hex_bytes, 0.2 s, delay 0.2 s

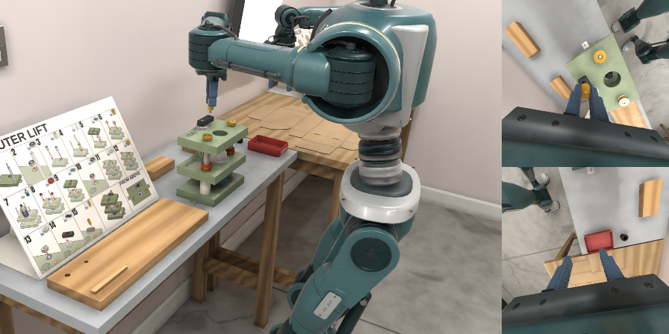R 124 459 1583, 0 100 0, -90 0 44, 50. L -76 462 1395, -1 100 1, 32 1 -95, 16. Base. Camera 687, 3 43 90, 100 -7 0

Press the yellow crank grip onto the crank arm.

8008008008008008008A97F87FC80F800800800FF3800800800
